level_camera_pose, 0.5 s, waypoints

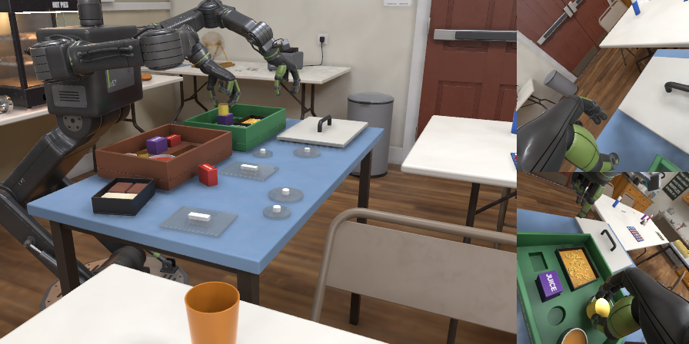R -112 295 1456, 0 100 -2, 99 0 14, 24, tips 15 28 124, 24 64 125, 6 68 125, -10 42 56, -22 42 51. L 97 295 1664, 0 100 0, -77 0 -64, 57, tips 15 -11 124, 23 -82 125, 6 -83 126, -10 -40 66, -21 -39 60. Base. Camera 417, 0 34 94, 100 1 0
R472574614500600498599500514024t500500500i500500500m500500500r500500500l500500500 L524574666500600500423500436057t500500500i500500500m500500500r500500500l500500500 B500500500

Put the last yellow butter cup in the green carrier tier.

R465586625500600498598500521009t501516495i499494498m500491497l501499500 L534576671501600500418501443056m500499500l500499499
